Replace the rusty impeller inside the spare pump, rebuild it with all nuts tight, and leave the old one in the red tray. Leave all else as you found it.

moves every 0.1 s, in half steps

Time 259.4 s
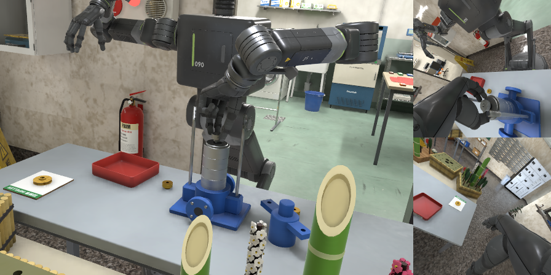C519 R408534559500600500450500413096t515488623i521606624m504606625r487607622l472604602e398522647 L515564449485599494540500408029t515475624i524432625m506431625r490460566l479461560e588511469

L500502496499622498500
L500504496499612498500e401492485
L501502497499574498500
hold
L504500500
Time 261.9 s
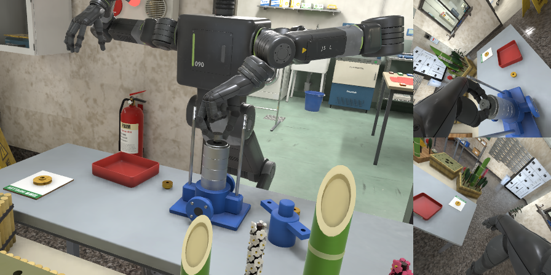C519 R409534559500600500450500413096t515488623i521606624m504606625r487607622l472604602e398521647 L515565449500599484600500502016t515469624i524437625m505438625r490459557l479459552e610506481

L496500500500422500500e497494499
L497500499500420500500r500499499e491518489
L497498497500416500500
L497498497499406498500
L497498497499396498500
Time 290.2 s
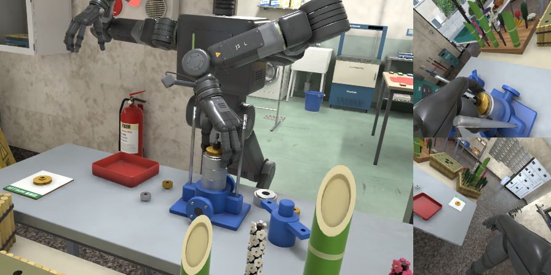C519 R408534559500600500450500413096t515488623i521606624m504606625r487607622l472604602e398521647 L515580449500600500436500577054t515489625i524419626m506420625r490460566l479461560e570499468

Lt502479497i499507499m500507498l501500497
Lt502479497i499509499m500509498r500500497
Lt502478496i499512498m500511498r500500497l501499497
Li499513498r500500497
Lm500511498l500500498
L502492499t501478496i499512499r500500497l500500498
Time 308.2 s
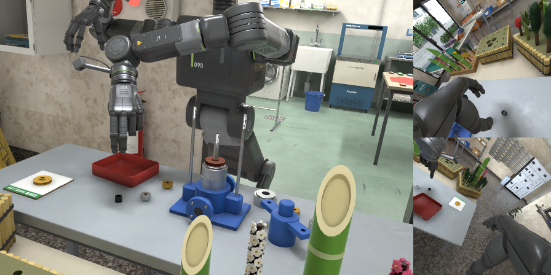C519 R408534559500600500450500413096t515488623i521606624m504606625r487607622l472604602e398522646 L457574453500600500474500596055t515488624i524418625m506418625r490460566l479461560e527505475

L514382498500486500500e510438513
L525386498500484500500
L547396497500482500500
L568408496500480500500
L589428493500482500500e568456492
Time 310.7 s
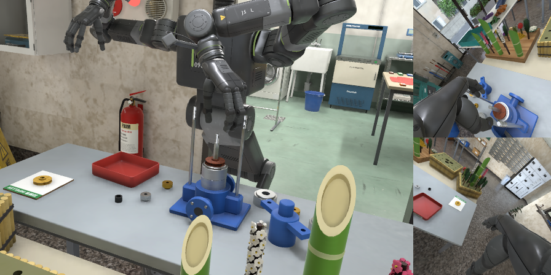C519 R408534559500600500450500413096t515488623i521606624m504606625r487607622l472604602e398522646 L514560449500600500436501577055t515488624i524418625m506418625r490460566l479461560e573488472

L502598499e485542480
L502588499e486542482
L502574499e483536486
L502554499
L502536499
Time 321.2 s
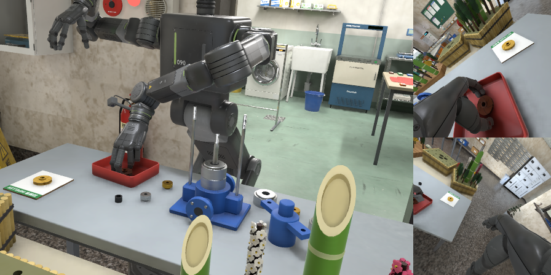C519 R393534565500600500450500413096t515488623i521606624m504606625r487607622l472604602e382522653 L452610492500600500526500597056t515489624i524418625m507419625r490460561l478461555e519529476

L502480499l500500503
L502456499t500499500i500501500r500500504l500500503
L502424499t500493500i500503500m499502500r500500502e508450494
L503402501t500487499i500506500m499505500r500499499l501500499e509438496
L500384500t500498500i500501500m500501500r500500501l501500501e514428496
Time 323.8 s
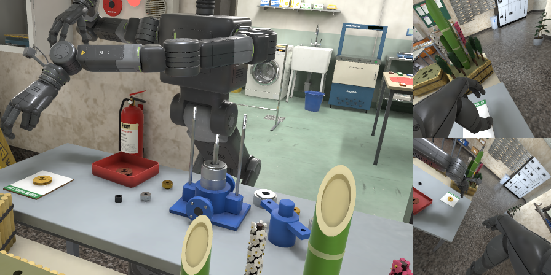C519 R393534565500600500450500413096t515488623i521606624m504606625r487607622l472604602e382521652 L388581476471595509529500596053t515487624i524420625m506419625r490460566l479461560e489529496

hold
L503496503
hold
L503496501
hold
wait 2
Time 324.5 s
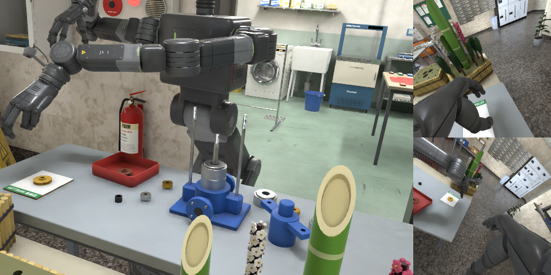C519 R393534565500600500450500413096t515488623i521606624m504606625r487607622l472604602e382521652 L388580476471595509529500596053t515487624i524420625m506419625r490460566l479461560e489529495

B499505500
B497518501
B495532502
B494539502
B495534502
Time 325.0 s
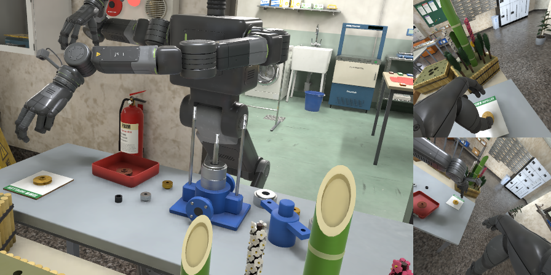C519 R406534559500600500451500413096t515488623i521606624m504606625r487607622l472604602e392521647 L401580470470595509528500596053t515487624i524420625m506419625r490460566l479461560e501529491

B497520501
hold
hold
hold
hold
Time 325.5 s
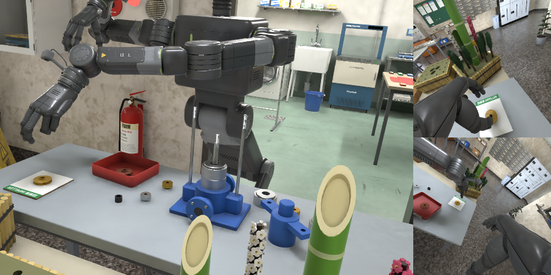C519 R406535559501600500451500413096t515488623i521606624m504606625r487607622l472604602e397522647 L402581471471595509528500596053t515487624i524420625m506419625r490460566l479461560e504529490

hold
hold
hold
hold
hold
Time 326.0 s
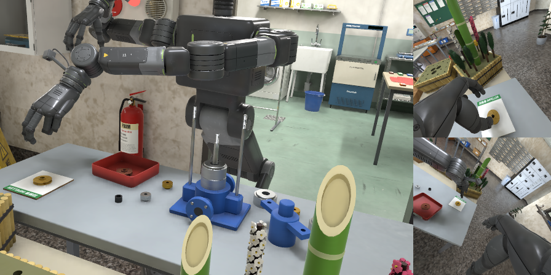C519 R408534559500600500451500413096t515488623i521606624m504606625r487607622l472604602e397522646 L404580470470595509528500596053t515487624i524420625m506419625r490460566l479461560e505529490

hold
hold
Lt500501500i500497500m500502500
Lt500508501i498491501m499515493
Lt500515501i495482501m499529478
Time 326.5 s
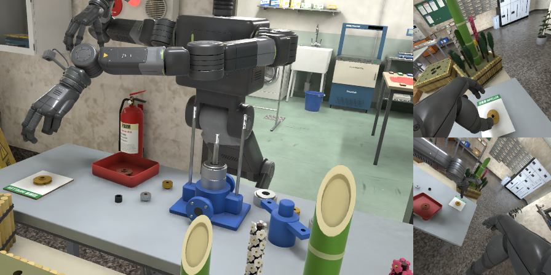C519 R408534558500600500451500413096t515488623i521606624m504606625r487607622l472604602e397521646 L404580470470595509528500596054t515489625i523416626m506423624r490460566l479461560e505529490

Lt501517500i494482500m500534462
Lt500516498i494485497m501522459
Lt500512497i496492497m501509472
hold
Lt500504499m500500495
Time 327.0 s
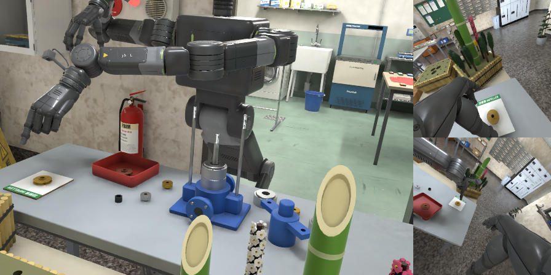C519 R408534559500600500451500413096t515488623i521606624m504606625r487607622l472604602e397521646 L404580470470595509528500596070t515512623i516397625m506456576r490460566l479461560e505529490

Lt500501500m500500498
hold
hold
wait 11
L495494504t500492502i500503501
L491498509t500487502i500509501
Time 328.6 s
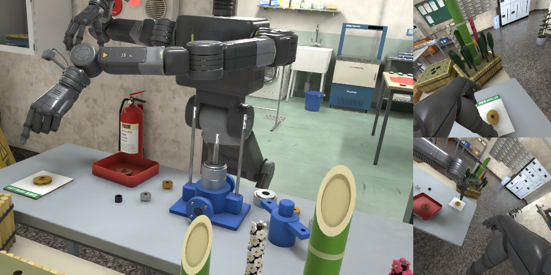C519 R408534558500600500451500413096t515488623i521606624m504606625r487607622l472604602e397521646 L403580470470595509528500596066t515509624i516398625m506456574r490460566l479461560e505529490

L491534509t500485500i499512501
L497580503t500489497
L501606502t500491492
L502606499t500489485i500505491
L504582498t500490485i500509486
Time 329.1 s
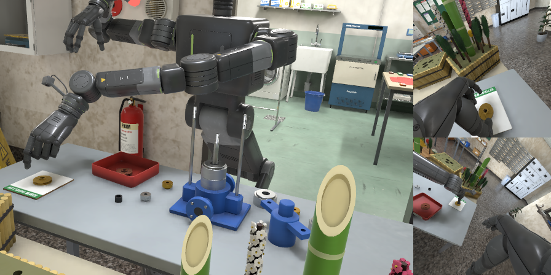C519 R408534558500600500451500413096t515488623i521606624m504606625r487607622l472604602e397521646 L402600471471595509528500596038t515488614i515414622m506456574r490460566l479461560e502539495

L503556501t500495491i501510483
L503526501t500498497i500503498
L503510501t500495498i500501504m500500498r500500498l500500499
Lt500501500i500500499m500501500r500499500l500500499
Lt500498500i501505494m500500499r500500499
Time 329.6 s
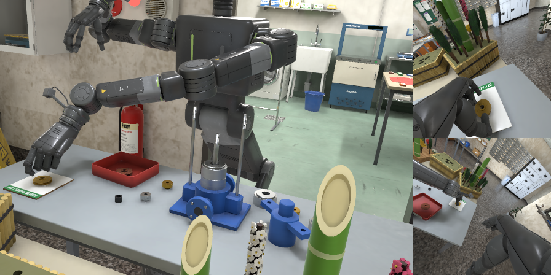C519 R408534559500600500451500413096t515488623i521606624m504606625r487607622l472604602e397521646 L402606471470595509528500596029t516483608i515421613m506457574r490460565l479461559e501543498

Lt500502499i500498497m500500501r500500501l500500501
Lt500500499i500498500
L502498499t500497499i500501501m500500499r500500499l500500499
L505510496500502500500t500501500i500502496m500500501r500500501l501500500
L506522493r500500501
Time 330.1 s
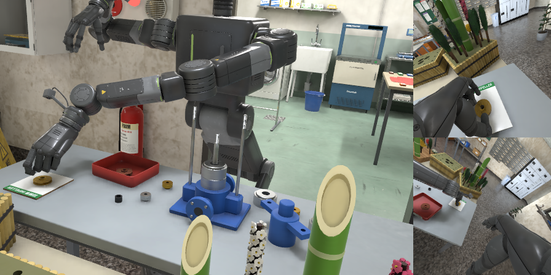C519 R408534559500600500451500413096t515488623i521606624m504606625r487607622l472604602e397521646 L402606471471595509529500596028t515482607i515422611m506456574r490460565l479461559e501544498

L508532494i500499497m500500501r500500501l500500501
L505534498i500499499
L503530501
L503522501
L503510501
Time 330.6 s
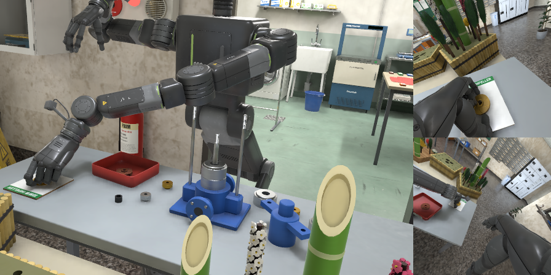C519 R408534559500600500451500413096t515488623i521606624m504606625r487607622l472604602e397521646 L402614470471595509529500596030t516485607i516421608m506456575r490460566l478461560e500548502

hold
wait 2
Lt501495500i501505500
hold
hold
Lt499500499i500501499
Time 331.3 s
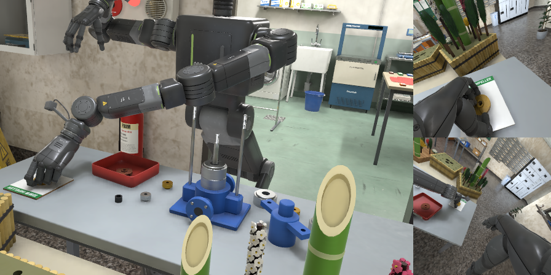C519 R408534559500600500451500413096t515488623i521606624m504606625r487607622l472604602e397521646 L402615470471595509529500596026t517482607i517425608m506456575r490460566l478461560e500548502

Lt499496499i500505498m500500498r500500498l501500498
Lt500492498i501508497m500500497r500500497
L502494499t500491498i501509497m500500497l501500497
L502486499t500490498i501510497m500500497r500500497l501500497
L502476499m500500497r500500497
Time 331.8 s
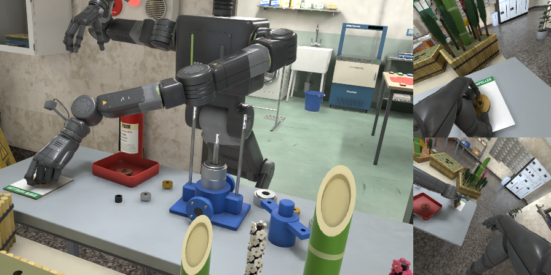C519 R408534559500600500451500413096t515488623i521606624m504606625r487607622l472604602e397521646 L402614470471595509529500596024t516481606i516426607m506456571r490460563l479461557e500548502

L503466501t501491498m500500497r500500497l501500497
L503448501m500500497r500500497
L502424499
L502398499m500500497r500499497l500500498
L503386501
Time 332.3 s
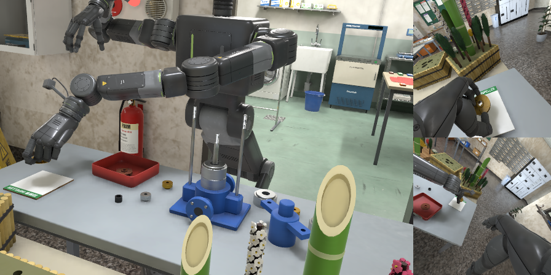C519 R408534558500600500451500413096t515488623i521606624m504606625r487607622l472604602e397521646 L402597470471595509529500596025t516481607i516426607m506456566r491460559l479461553e503541495

L503380501i501509498m500500497l500499498
L503378501500494500500e498434486
L504376500500488500500m500499498r499499498l500499499e493430494
L506376499500482500500e491430504
L517380499500478500500e493434503
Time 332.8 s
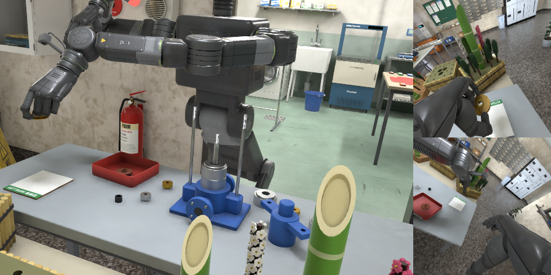C519 R408534559500600500451500413096t515488623i521606624m504606625r487607622l472604602e397522646 L403567469470595506521500598025t516481607i516426607m506455564r490459556l479460551e503526491

L533384496500474500500m500499499r500498499l500499500e505436496
L557398490500472500500e522436480
L580412484502470499500e542434466
L600438480502472499500e558450453
L613460478500474500500e574470445
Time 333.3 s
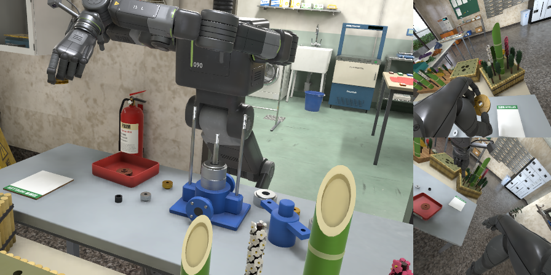C519 R408534559500600500451500413096t515488623i521606624m504606625r487607622l472604602e397522646 L420546466469595499497500600025t516481607i516426607m506454563r490457556l478459551e511511485

L619482478500476500500e580484445
L621492477502476499500
L622500479502478499500
L621500477502478499500
L621500477501478497500e588498466
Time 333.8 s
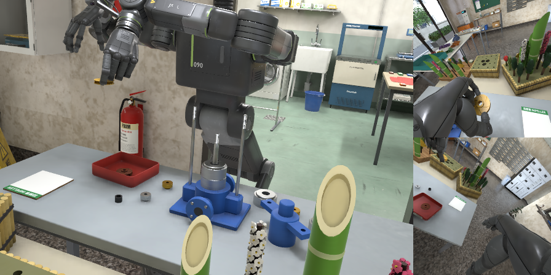C519 R408534559500600500451500413096t515488623i521606624m504606625r487607622l472604602e397522646 L448544461469595493478500597025t516481607i516426607m506454563r490457556l478459551e532509472

L621502477501478497500e593476474
L622502479499478498500e597460481
L624500478500478500500e598458489
L624502478502478499500e597460496
L621500477502478499500e598470500
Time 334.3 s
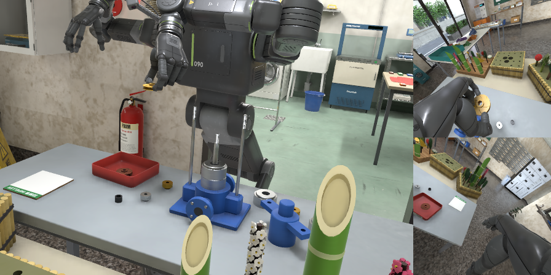C519 R408534559500600500451500413096t515488623i521606624m504606625r487607622l472604602e397521647 L478545455471595487460500592025t516481607i516426607m506454563r490457556l478459551e556501468

L621502477502478499500e599488502
L621498477502478499500e598486509
L619500478501478497500e596486514
L619502478499478498500e596494519
L601522481500482500500e579516515
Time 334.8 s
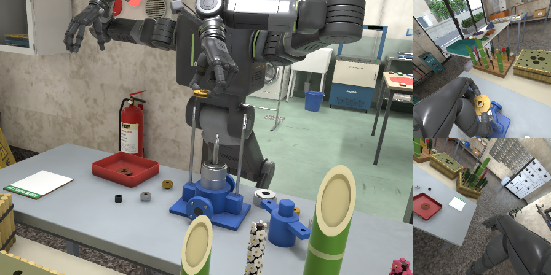C519 R408534559500600500451500413096t515488623i521606624m504606625r487607622l472604602e397521647 L507545450474595482444500583025t516481607i516426607m506454563r490457556l478459551e580498470

L570558486502486499500e555532506
L538574492502492499500
L514566496
L504542498
L500518500
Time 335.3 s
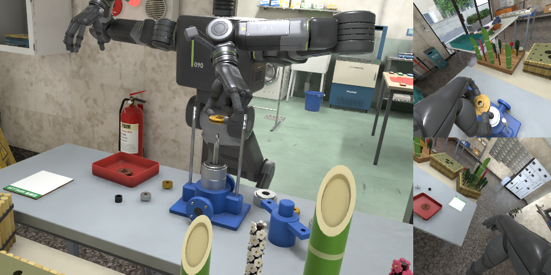C519 R408534559500600500451500413096t515488623i521606624m504606625r487607622l472604602e397522646 L514559448475595482440500580025t516481607i516426607m506454563r490457556l478459551e588506470

L500504500
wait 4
L501498497
hold
L501500497
L499500498
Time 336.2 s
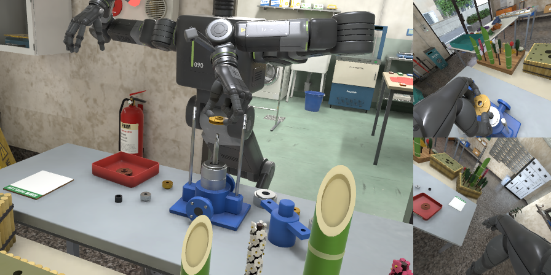C519 R408534559500600500451500413096t515488623i521606624m504606625r487607622l472604602e397522646 L514559448475595482440500580025t516481607i516426607m506454563r490457556l478459551e588506470

hold
hold
L502514499500496500500
L500528500500490500500
L500532500
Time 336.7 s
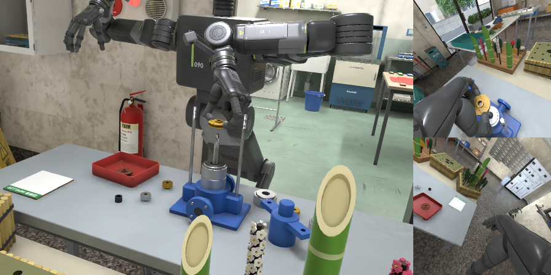C519 R408534559500600500451500413096t515488623i521606624m504606625r487607622l472604602e397522646 L514562448476595481438500578025t516481607i516426607m506454563r490457556l478459551e587507470

L499526498
L502520499
L502514499
L502514499
L502516499e497504499
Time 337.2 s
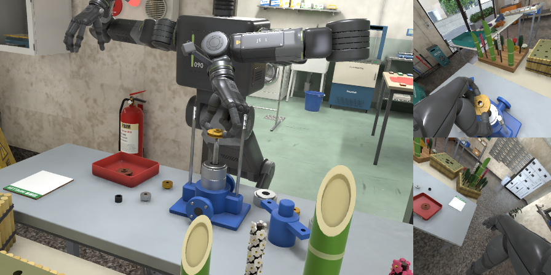C519 R408534559500600500451500413096t515488623i521606624m504606625r487607622l472604602e397522646 L514567448476595480437500577025t516481607i516426607m506454563r490457556l478459551e585510469

L502520499e497502499
L500520500
L500522500
L502522499
L502524499
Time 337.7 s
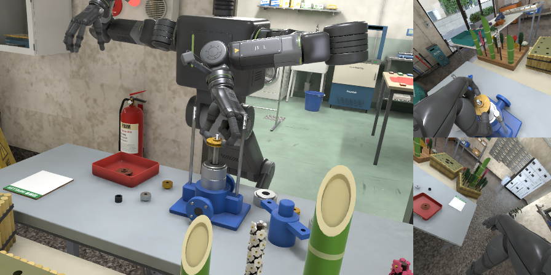C519 R408534559500600500451500413096t515488623i521606624m504606625r487607622l472604602e397522646 L513573448476595480437500577025t516481607i516426607m506454563r490457556l478459551e585511468

L502526499
L500530500
L500532500
L500534500
L500530500
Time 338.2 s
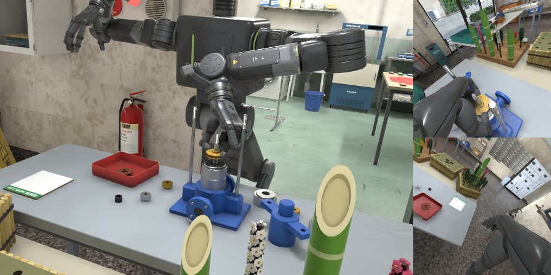C519 R408534559500600500451500413096t515488623i521606624m504606625r487607622l472604602e397522646 L514580448476595480437500577025t516481607i516426607m506454563r490457556l478459551e584515468

L500524500
L500518500
Le497496499
hold
hold
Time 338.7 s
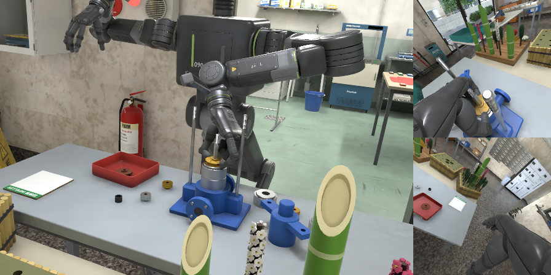C519 R408534559500600500451500413096t515488623i521606624m504606625r487607622l472604602e397522646 L514584448476595480437500577025t516481607i516426607m506454563r490457556l478459551e583516467

hold
hold
Lt501495499i501505499
Lt500499500i500501500
Lt499501500i500499500
Lt499502501i500499500
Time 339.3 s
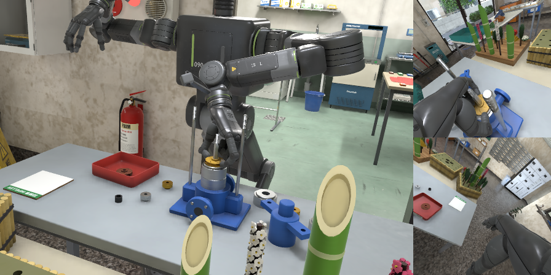C519 R408534559500600500451500413096t515488623i521606624m504606625r487607622l472604602e397522646 L513584448476595480437500577027t516481607i516424608m506454563r490457556l478459551e583516467

Lt499503501i500498500
hold
Lt500502500
Lt501500500
Li500499500m500501505r500502504l500501502
Lm500502507r500501503l500502505
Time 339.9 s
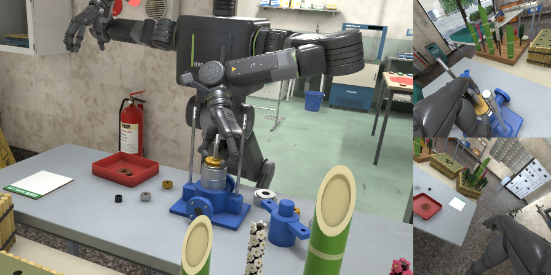C519 R408534559500600500451500413096t515488623i521606624m504606625r487607622l472604602e397522646 L513584448476595480437500577030t516484608i516422608m506455564r490457557l478459552e583516467

L502488499t500500499m500502507r500502507l500501504
L502470499m500501507
L502440499r500500504l501500502
L502410499r500500502
L501390497r500500502l500500502e513450510
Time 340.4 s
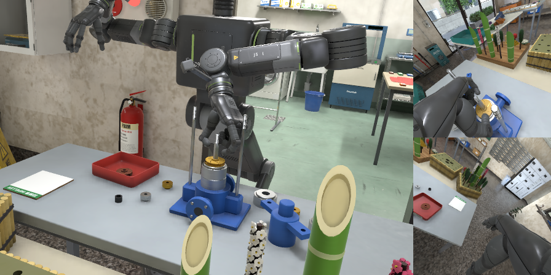C519 R408534559500600500451500413096t515488623i521606624m504606625r487607622l472604602e397522646 L514574448476595480437500577029t516484607i516422608m506457573r490459564l479460557e585512468

L502380499m500500501l500500502e508442514
L500380500r500500502e508442514
L500384500
L501400497l500500501e502452514
L502426499e500452515
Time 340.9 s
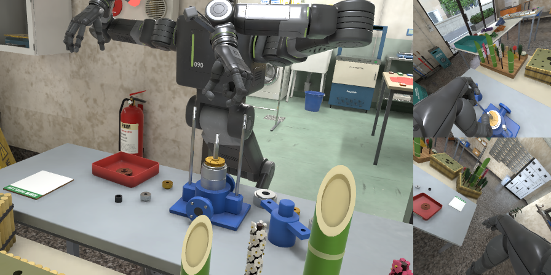C519 R408534559500600500451500413096t515488623i521606624m504606625r487607622l472604602e397522646 L513546448476595480437500577029t516484607i516422608m506457574r490459566l478461559e587499472

L502456499e499460513
L500480500
hold
L501500497
hold
